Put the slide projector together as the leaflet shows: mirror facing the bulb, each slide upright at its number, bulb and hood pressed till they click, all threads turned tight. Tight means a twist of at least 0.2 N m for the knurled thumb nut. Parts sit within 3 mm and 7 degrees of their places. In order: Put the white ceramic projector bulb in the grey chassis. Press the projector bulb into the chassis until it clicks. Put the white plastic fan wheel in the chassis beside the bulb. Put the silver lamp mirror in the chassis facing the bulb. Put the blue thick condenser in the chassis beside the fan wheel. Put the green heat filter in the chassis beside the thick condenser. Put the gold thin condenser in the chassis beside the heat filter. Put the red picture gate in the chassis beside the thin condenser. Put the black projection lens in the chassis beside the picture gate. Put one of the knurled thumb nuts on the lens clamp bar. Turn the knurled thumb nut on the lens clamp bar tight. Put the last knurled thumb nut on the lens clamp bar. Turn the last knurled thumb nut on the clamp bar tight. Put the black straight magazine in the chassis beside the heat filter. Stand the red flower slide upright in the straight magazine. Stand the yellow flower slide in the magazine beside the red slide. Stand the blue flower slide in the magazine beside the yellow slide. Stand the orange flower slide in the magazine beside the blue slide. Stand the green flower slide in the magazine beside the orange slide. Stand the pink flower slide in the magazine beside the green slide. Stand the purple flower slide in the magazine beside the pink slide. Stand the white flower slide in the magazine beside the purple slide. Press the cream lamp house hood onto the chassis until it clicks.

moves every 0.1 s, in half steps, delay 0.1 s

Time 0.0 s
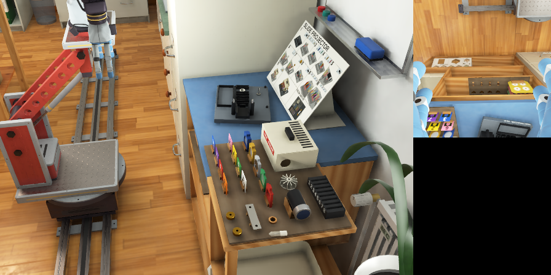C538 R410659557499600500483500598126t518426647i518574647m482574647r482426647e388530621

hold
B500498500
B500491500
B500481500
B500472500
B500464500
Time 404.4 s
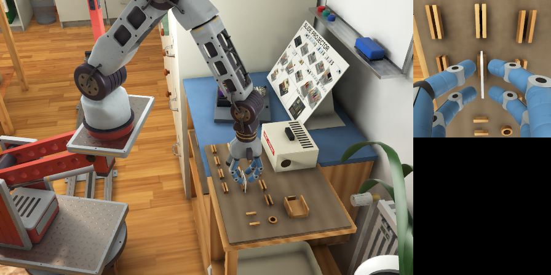C538 R524716481500600500598500518014t519485646i518515647m482515647r482485647e474578506

Ri500495500r500505500
Rt500504500i500494500m500495500r500505500
Rt500504500i500494500m500495500r500506500
Rt500504500i500494500m500495500r500506500
Rt500504501i500499500m500495500
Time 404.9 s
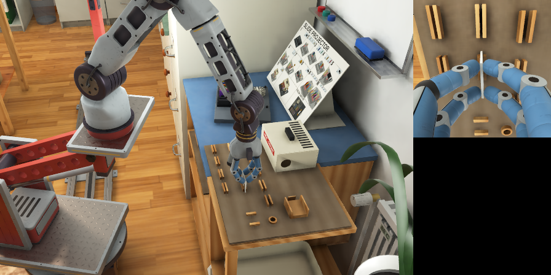C538 R524716481500600500598500518001t519491647i518508648m482509647r482492647e474578506

Rt500502499i500495497m500496498r500505497
Rt500505497i500489495m500491495r500509495
Ri500489495
Ri500491496m500492496
R500496500
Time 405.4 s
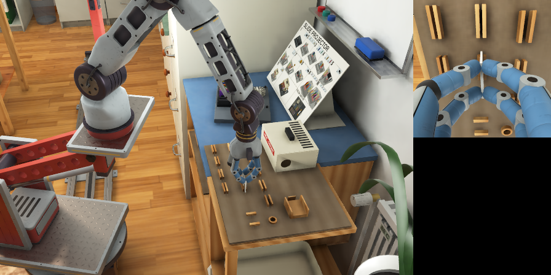C538 R524716481500600500598500518000t519492646i518507647m482507646r482493647e474578506

R500478502
R500456512500496500500
R497446547500484500500
R493450584500472500500
R489458613500464500500
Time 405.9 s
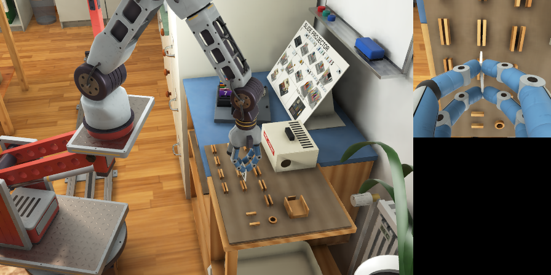C538 R524706491500600499596500528000t519492646i518507647m482508646r482493647e467571514

R487468625500458500500
R488472631502456500500
R490472631502456500500
R488472633500456500500
R488474633500456502500
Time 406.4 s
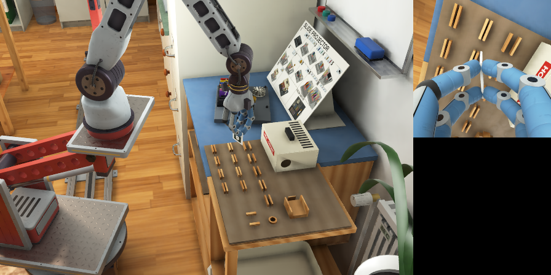C538 R521698525501600499577500564000t519492646i518507647m482508646r482493647e459564532

R488472631502456502500
R488472631502456502500
R488472633502456500500
R490474633502456500500
R488472631502456500500
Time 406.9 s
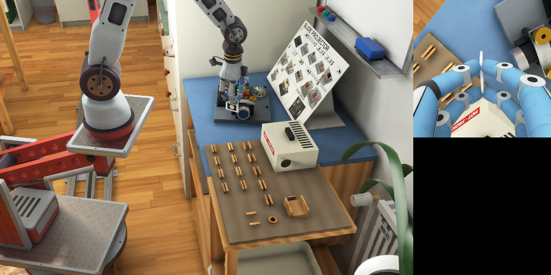C538 R518691557501600499549501587000t519492646i518507647m482508646r482493647e453561544

R490472633502456500500
R490476631502456502500
R491486625502460502500
R492518594502470500500
R495552559502480500500
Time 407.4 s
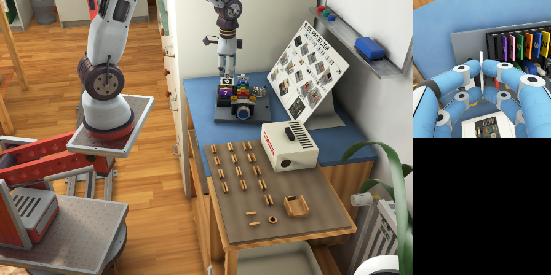C538 R515686591501600499512500599000t519492646i518507647m482508646r482493647e450562557

R500568526
R500566510
R500550500500500500500
R500532498
R500518500
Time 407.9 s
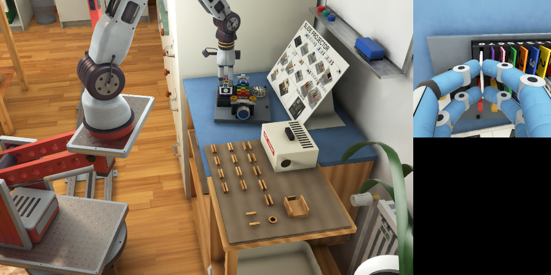C538 R515701597501600500506500600000t519492646i518507647m482508646r482493647e460568565

R500514500
hold
R502502500
hold
hold
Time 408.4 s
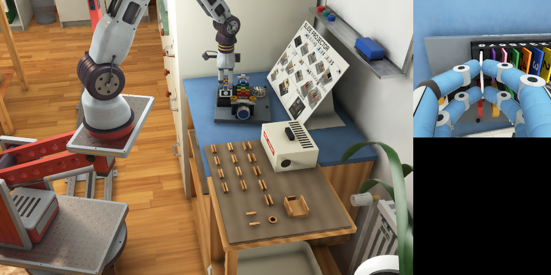C538 R515703597501600500506500600000t519492646i518507647m482508646r482493647e461569566

R498500500500500498500
R496502499500502490500
R492504499499504482500
R490506500499502482500
R492506501498500486500
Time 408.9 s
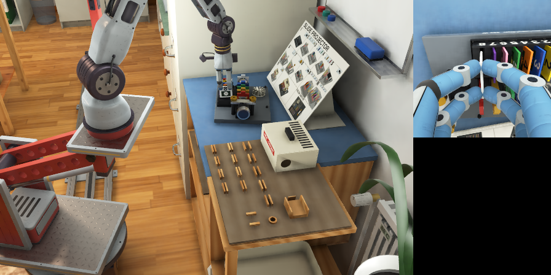C538 R514704597509600499508500600000t519492646i518507647m482508646r482493647e459568566

R496508501499500492500
R498508502
R496506501
R494502501
R496502501
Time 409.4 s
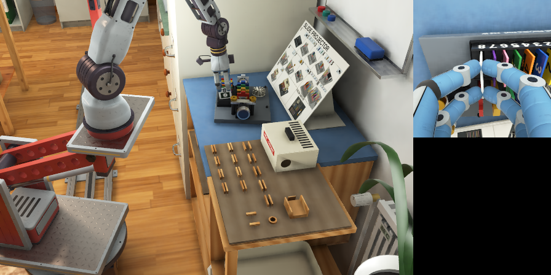C538 R513706597514599499508500600000t519492646i518507647m482508646r482493647e457568567

R500502500501500504500
R506504499500500512500
R512506498501500518500
R512508500501500518500
R508508501502500512500
